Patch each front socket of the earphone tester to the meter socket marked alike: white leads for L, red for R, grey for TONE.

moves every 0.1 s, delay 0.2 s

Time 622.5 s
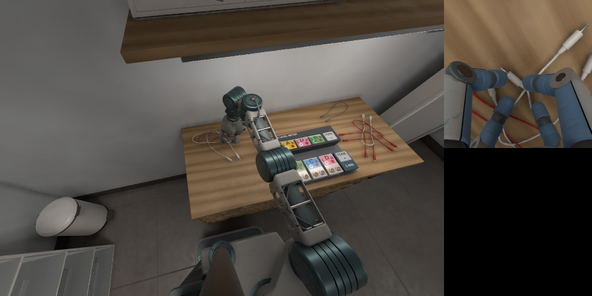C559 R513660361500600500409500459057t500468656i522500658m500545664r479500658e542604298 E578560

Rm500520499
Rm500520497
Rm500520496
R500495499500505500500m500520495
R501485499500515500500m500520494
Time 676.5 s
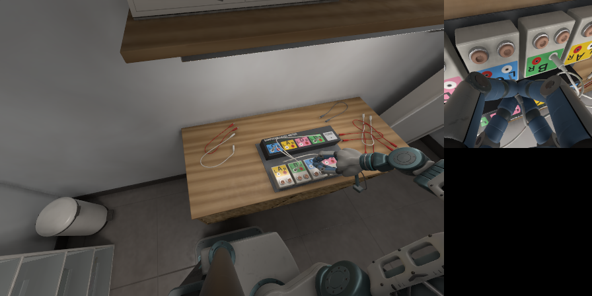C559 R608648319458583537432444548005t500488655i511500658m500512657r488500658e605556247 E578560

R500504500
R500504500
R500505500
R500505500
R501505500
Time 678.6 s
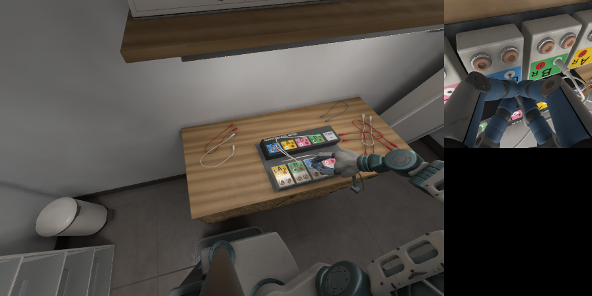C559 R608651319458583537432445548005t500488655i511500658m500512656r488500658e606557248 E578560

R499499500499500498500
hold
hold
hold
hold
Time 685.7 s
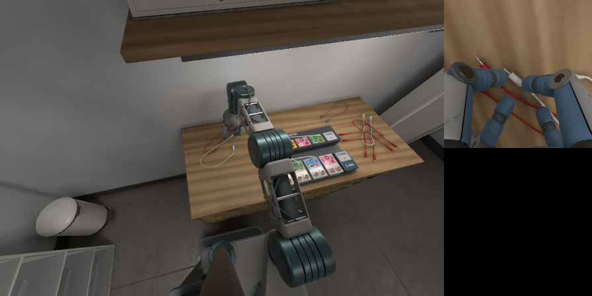C559 R515659371500600500427500432067t500468657i520500657m500554662r480500657e532585301 E578560

Rm500520496
Rm500520495
Rm500519494
Rm500516494
Ri498500500m500505499r502500500
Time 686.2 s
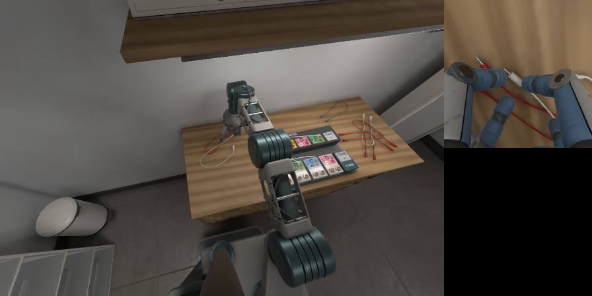C559 R515659371500600500427500432096t500468657i520500657m500583658r480500657e532585301 E578560

Rm500509496
Rm500508497
Rm500509496
hold
Rm500505498
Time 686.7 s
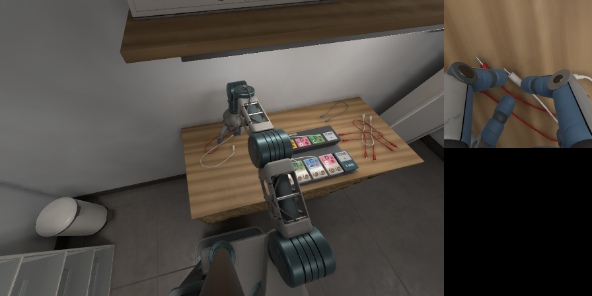C559 R515659371500600500427500432113t500468657i518500657m500600652r482500657e532585301 E578560

Rm500505498
Rm500505498
Rm500505498
Rm500505497
Rm500504498
hold
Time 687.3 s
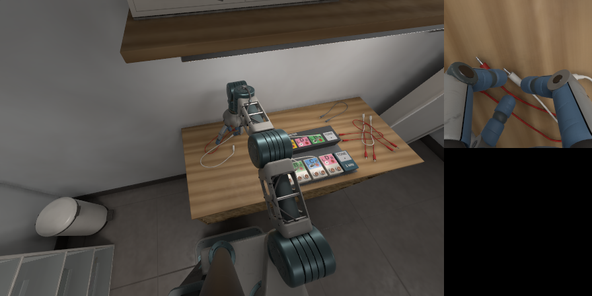C559 R515659371500600500427500432124t500468657i518500657m500611648r482500657e532585301 E578560

hold
R499509498500499500500
R499516497
R499516498500499499500
R500510500
R499507500
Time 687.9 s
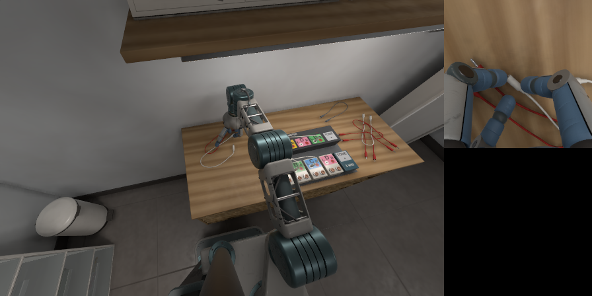C559 R514663370500600500428500431127t500468657i518500657m500614646r482500657e532586301 E578560

R500506500
R500504500
R500503499t500499501
hold
hold
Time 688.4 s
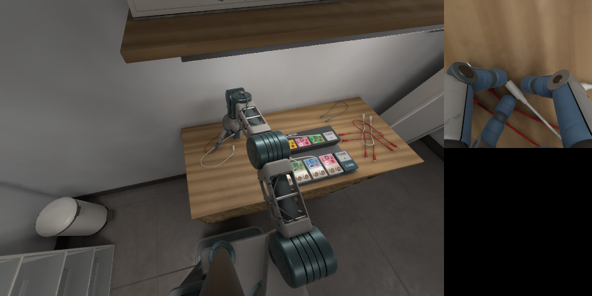C559 R514667370501600500428500431127t500468657i518500657m500614646r482500657e532588301 E578560

Rt500499501
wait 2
Ri492500500r508500500
Rt500499500
Ri492500499r509500499
Rt500499499i491500498r509500498
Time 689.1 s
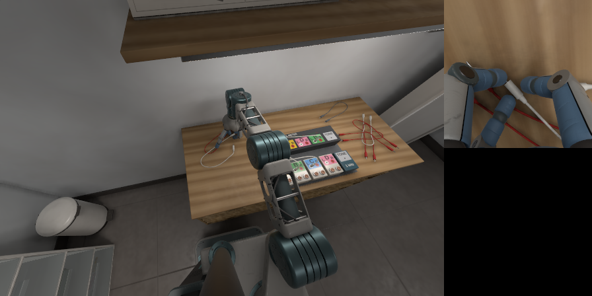C559 R514667370501600500428501431128t500467658i517500657m500614646r483500657e532587301 E578560

Ri489500497r512500496
Rt500500499r513500495
Ri486500494r516500492
Rt500501500i482500490r517500490
Rt500500501
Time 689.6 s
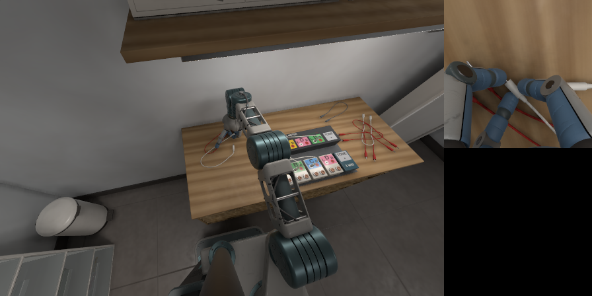C559 R514666370501600500428501431128t500467657i513500659m500614646r487500659e532587301 E578560

hold
hold
hold
R500498500500496500500i493500495r509500495
R500493500500491500500i492500495r513500493
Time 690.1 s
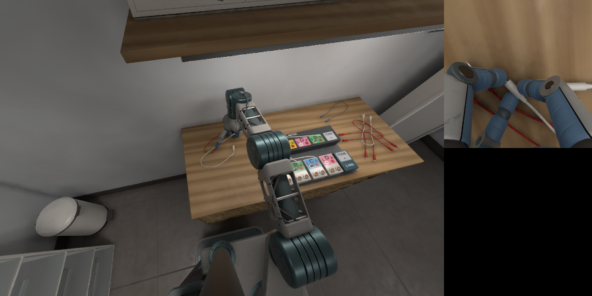C559 R514666370501600500428500431128t500467657i512500659m500614646r488500659e532587301 E578560

R500489500500483501500i490500494r515500491
R500489500500478501500i485500492r517500490
R501494500500476500500i483500490r517500490
R500498500500477500500r517500490
R500499500500486500500
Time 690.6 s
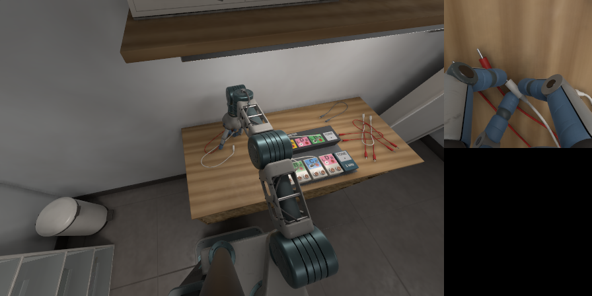C559 R514663370500600500449500414128t500467658i513500659m500614646r489500658e532586301 E578560

hold
hold
R500500499500500500500
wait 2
Ri491500496m500486509r507500497
Ri486500494m500487508r510500495
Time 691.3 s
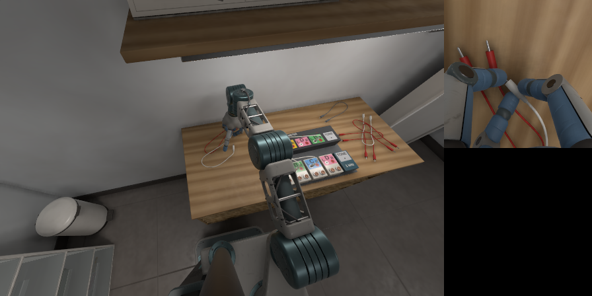C559 R514662370500600500464500407128t500467658i513500658m500614646r489500658e533586301 E578560

Ri485500493m500482510r514500493
Ri484500492m500481509r516500491
Ri483500490m500481508r517500490
Rm500480507
Rm500480505r517500490
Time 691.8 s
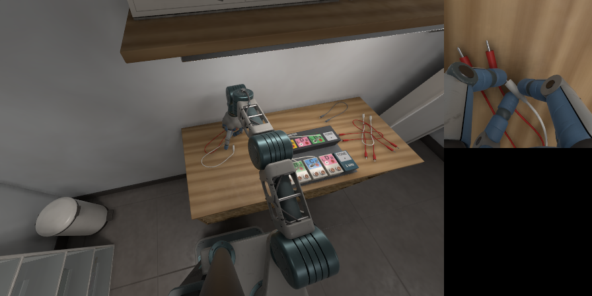C559 R514662370500600500464500407107t500467658i513500659m500593658r488500658e533586301 E578560

Ri483500490m500480504
Rm500480503
Rm500480502
hold
hold
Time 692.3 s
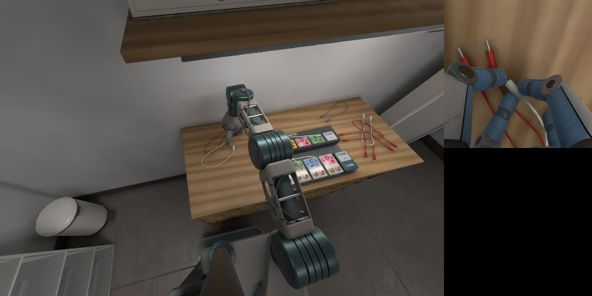C559 R514662370500600500464500407078t500467658i513500658m500564665r488500658e533586301 E578560

Ri491500496m500505498r507500497
Ri487500493m500480498r511500494
Ri483500491r515500492
Ri483500490m500480498r517500490
Rm500480496
